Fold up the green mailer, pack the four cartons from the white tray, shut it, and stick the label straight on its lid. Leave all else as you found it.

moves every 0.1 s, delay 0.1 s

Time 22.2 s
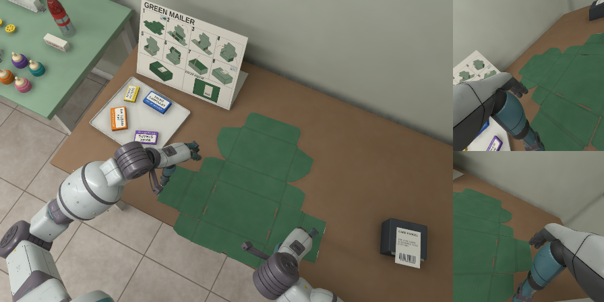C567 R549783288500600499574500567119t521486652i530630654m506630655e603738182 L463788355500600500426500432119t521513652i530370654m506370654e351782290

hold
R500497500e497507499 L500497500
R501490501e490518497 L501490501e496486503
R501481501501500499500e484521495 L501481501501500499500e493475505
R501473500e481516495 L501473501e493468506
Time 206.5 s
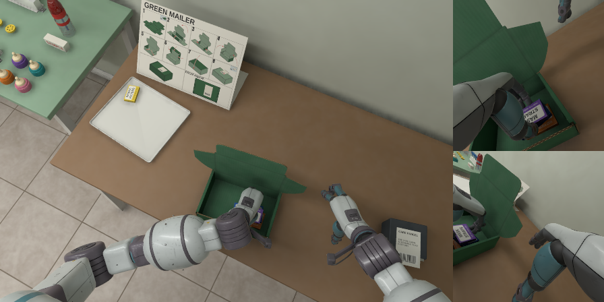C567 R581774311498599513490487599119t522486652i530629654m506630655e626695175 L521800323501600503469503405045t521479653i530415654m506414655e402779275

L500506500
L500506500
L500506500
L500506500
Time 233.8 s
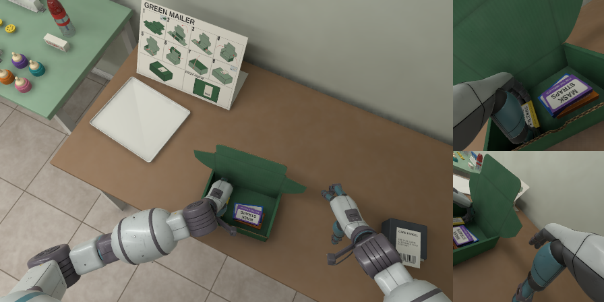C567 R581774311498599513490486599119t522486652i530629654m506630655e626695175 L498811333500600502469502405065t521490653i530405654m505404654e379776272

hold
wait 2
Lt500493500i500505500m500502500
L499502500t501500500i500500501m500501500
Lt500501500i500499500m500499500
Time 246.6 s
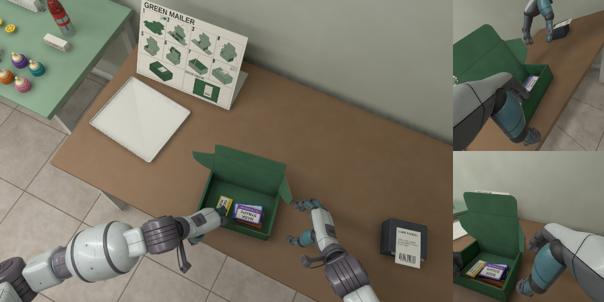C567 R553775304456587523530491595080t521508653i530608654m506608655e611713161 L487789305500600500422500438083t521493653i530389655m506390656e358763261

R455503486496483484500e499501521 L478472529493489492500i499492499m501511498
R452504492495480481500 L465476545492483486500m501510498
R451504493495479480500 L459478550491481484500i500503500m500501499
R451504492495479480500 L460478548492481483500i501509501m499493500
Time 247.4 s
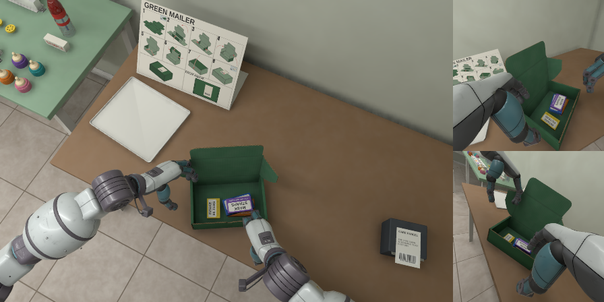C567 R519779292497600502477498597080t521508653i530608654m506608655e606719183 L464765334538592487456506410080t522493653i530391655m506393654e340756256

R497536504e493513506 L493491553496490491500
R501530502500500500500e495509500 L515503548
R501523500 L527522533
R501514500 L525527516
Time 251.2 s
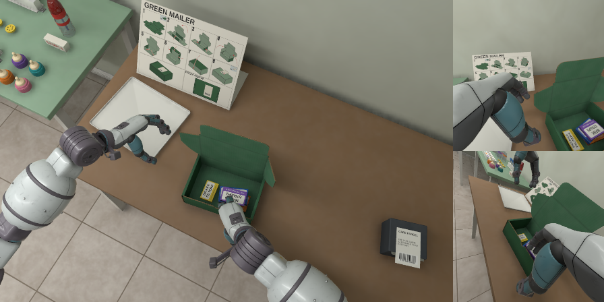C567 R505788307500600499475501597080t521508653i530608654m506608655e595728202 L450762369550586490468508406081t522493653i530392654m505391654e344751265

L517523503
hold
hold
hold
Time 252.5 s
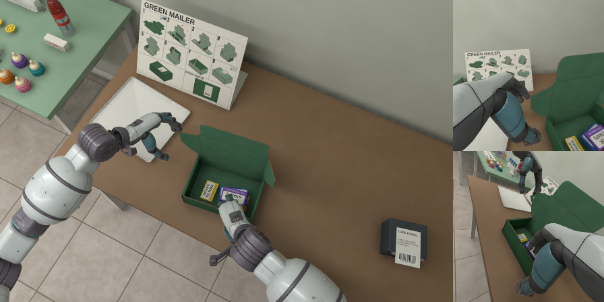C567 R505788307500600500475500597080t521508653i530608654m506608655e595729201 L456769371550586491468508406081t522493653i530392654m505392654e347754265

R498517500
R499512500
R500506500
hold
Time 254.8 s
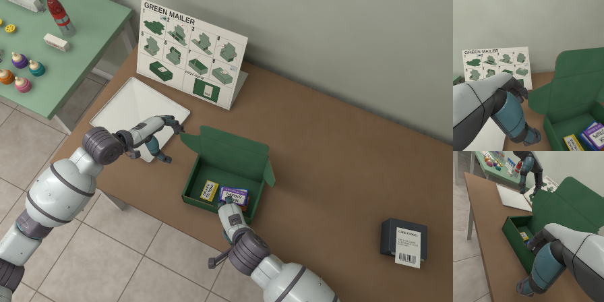C567 R504794308500600504476496597080t521508653i530608654m506607654e593733199 L460776370550586491468508406081t522493653i530392654m505392654e351758264

Rm500508503 L502518484
R500510499 L492508477
L490501473
R500509499m499509502 L494502471
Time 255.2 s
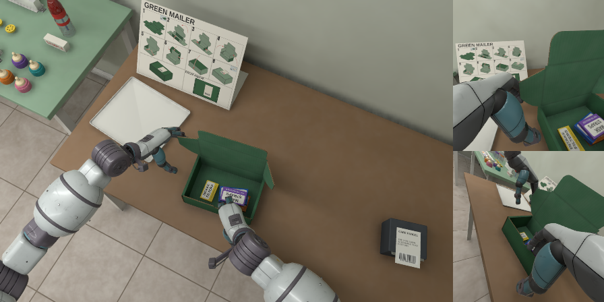C567 R504794308500600504476496597080t521508653i530608654m506607655e593733199 L460782362550586491467509406082t522493653i530390654m505392654e347760257

L502503470
L510502472i500505501
L518500476
Rm499510502 L523498482i501507501
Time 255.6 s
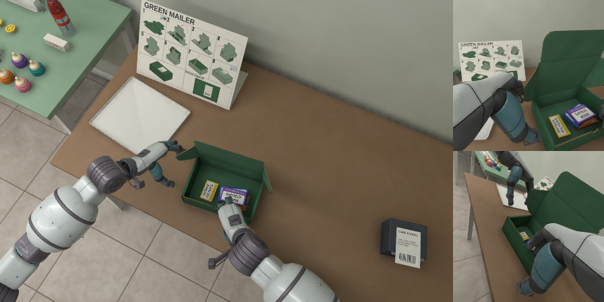C567 R504794307500600504476497597080t521508653i530608654m506607655e593733199 L461783352550586491468509406083t522493653i529388654m505392654e345762251

L525498488
R500510500 L522498494i501506500
L505498502i501504500
Rm500509502 L488499509i501502500
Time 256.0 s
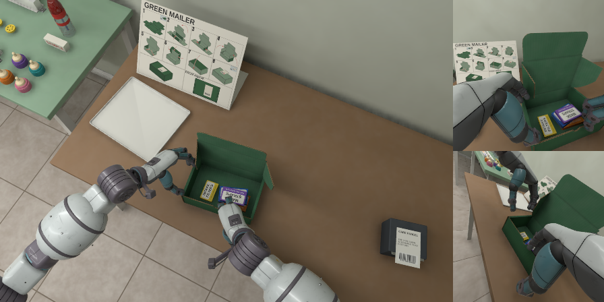C567 R504794307500600503476497597080t521508653i530608654m505608655e593733200 L470782346550586491468509406079t522493653i529395655m505392654e350765250

L479500516i501499500
L479500520
L483495520i501497500
Rm500509502 L485491519i501497500
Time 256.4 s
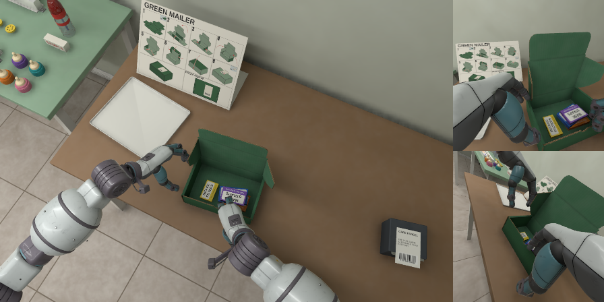C567 R504794307500600504476497597080t521508653i530608654m506608654e593733199 L462781352550586491467509406079t522493653i530395655m505392654e345762252

L486486517i500497500
L486482518501500500500i499498500
L492469523506499501500
L499455527512498503500
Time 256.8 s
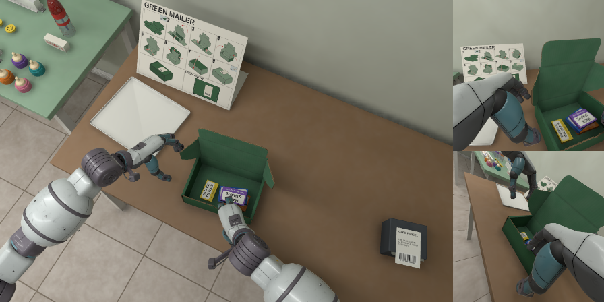C567 R504794307500600504476497597081t521508653i530608654m506608654e593733199 L456775358550586492467510406081t522493653i530392655m505392654e343757257

L505447528515498504500
L507447528516498504500
L511454523514498504500
Rm500509501 L517464516512499503500
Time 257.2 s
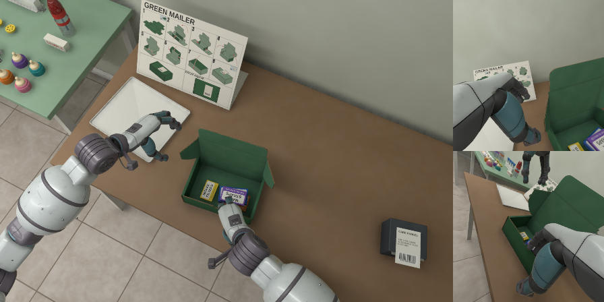C567 R504794307500600504476497597081t521508653i530608654m506608655e593733200 L457756368546589509469525408081t522493653i530392655m505392654e345754263

L529480502507499502500
L539493491
R500510500 L546500484
Rm500509502 L546501484
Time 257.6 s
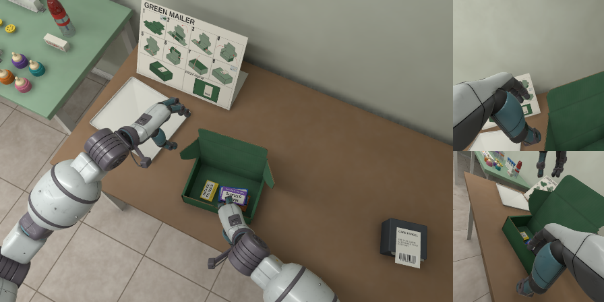C567 R504794307500600503476497597081t521508653i530608654m506609654e593733199 L469746370543588519469534411081t522493653i530392655m505392654e358757269

L546501484
R500510501 L543502486
Rm500509503 L528502491
L511501497
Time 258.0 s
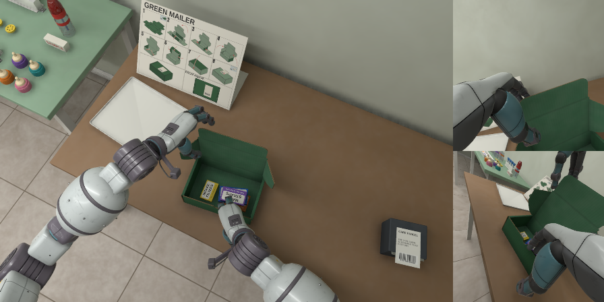C567 R504794307500600504476497597081t521508653i530608654m506609654e593733199 L485746364543588519469534411081t522493653i530392655m505392654e369761270

R500510500
L499502502
hold
hold
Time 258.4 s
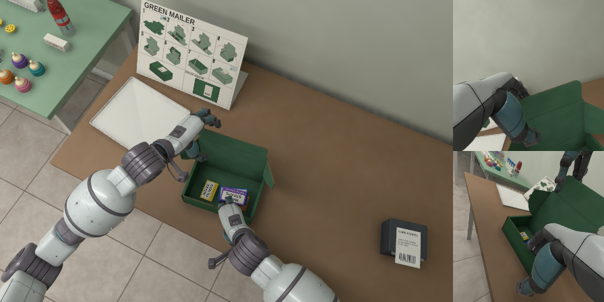C567 R504794307500600504476496597081t521508653i530608654m506608654e593733199 L488746363543588519470534411081t522493653i530392655m505392654e371761270

hold
L500503503
L500503504
Rm499509502
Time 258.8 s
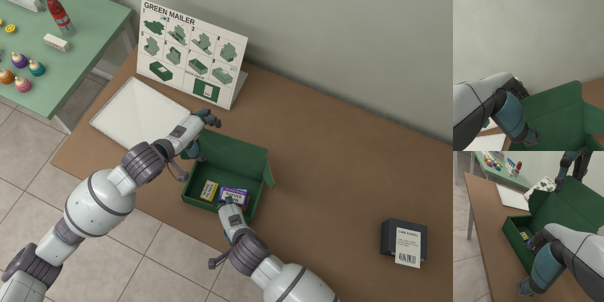C567 R504794307500600504476496597081t521508653i530608654m506609654e593733199 L488746363543588519469534411081t522493653i530392655m505392654e371761270

hold
hold
L500501489
L498501476e491506490
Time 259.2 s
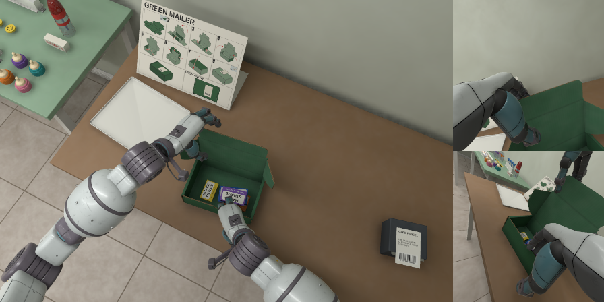C567 R504794307500600504476496597080t521508653i530608654m506608654e593733199 L488746362543588519469534411081t522493653i530392655m505391654e371762270

L495503469e486507485
L492504469
Rm500510502 L491504471
L490506471
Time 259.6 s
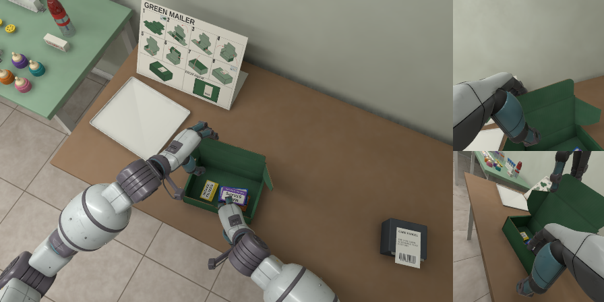C567 R504794307500600504476496597081t521508653i530608654m506609654e593733199 L485747349543588520470535411081t522493653i530391655m505392654e366765263

L490508471500500500500
L490509471501500499500i500501500
L490514473503500499500m501501500
L491519475505500498500i500502499
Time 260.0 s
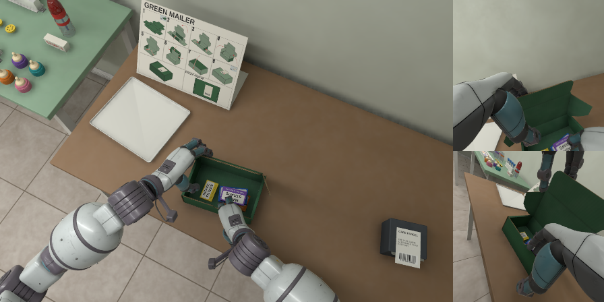C567 R504794307500600504476496597080t521508653i530608654m506608654e593733199 L481750337544587522470537412083t522493653i530390655m506389654e359768253

Rm499510502 L493526479507500498500e480511463
L494532483507500498500m500505501e482510461
Rm499511502 L496537490506500498500i500504501
L498536495505500498500i500503501m499509500
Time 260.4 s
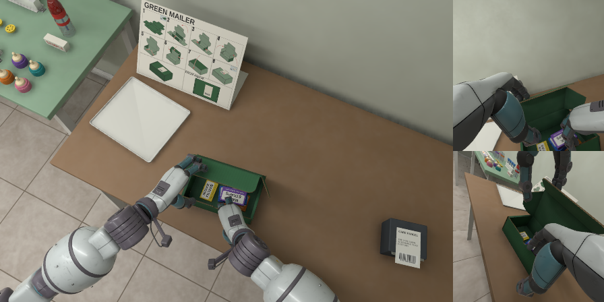C567 R504794307500600504476496597081t521508653i530608654m506608654e593733199 L479760330547583532472548417085t522493653i530392654m507382655e353772238

L500527498502500499500i500500501m499514499
Lm499516499
Lm499512500
L501504504
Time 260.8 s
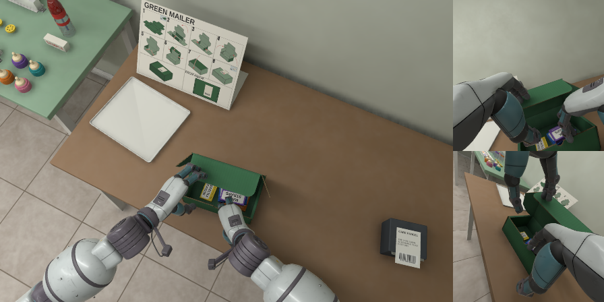C567 R504794307500600504476496597081t521508653i530608654m506610654e593733199 L479765329548581534472551418079t522493653i530392655m506395654e352774232

Rm499508502 Lm499505500
Lm500502500
Lm500501500
L501501503m500499500
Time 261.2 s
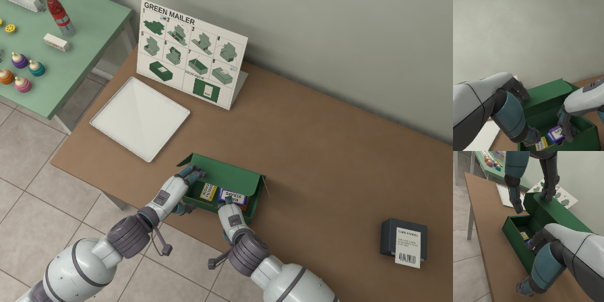C567 R504794307500600504476496597081t521508653i530608654m505609654e593733199 L479766329547581534472550418078t522493653i530392655m506397654e352774232

L502489507497500501500m500498500
Rm500502501 L503475512494500502500m500497500
Rm501495500 L495462525493500502500
R500499500m501494500 L483464535494501502500m500498500
